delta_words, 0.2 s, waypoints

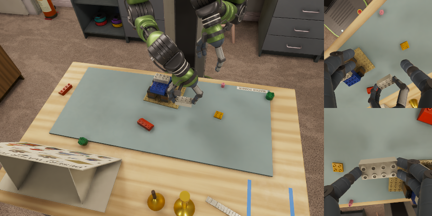R 41 696 563, 0 100 -1, -96 0 28, 57, tips 0 -36 145, 12 38 147, -12 38 147. L 140 605 672, 0 100 0, 51 0 -86, 79, tips 0 49 145, 12 -48 147, -12 -47 147. Base. Camera 816, -5 80 60, 100 6 0

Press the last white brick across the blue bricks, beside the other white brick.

R left 46 up 12 away 50 tipaway 1 cw 2 close 15t500534488i500469492m500469492 L right 0 open 1t500500500i500500500m500500500 B500500500
